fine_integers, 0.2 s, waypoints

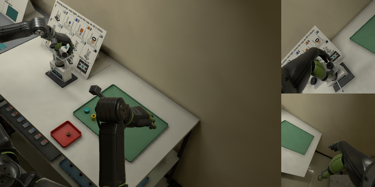R 418 -324 1227, 0 0 -100, 100 0 0, 96, tips 15 -12 123, 21 106 124, 4 106 125, -13 107 122, -28 104 102. L 558 358 999, 0 0 -100, -100 2 0, 34, tips 16 -22 124, 24 -71 126, 6 -71 125, -10 -41 60, -21 -39 55. Base. Camera 9 -709 2017, 50 46 -74, 75 -65 11
41831,-32432,122733,-22208,-22196,16,9600,1496,-1203,12307,2111,10564,12424,395,10632,12533,-1254,10668,12163,-2815,10435,10223,55767,35791,99893,21952,-22432,-6,3443,1567,-2153,12419,2380,-7112,12551,621,-7080,12526,-1012,-4135,6012,-2125,-3880,5470,0,0,0

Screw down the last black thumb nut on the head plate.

41811,-32458,122740,-22204,-22187,-2,9600,1492,-1200,12307,2112,10562,12425,393,10631,12533,-1256,10666,12164,-2816,10434,10224,56451,35542,99885,21920,-22468,-18,3386,1556,-2251,12417,2378,-7137,12549,618,-7100,12541,-1010,-4031,6504,-2087,-3911,5606,-3,19,-1
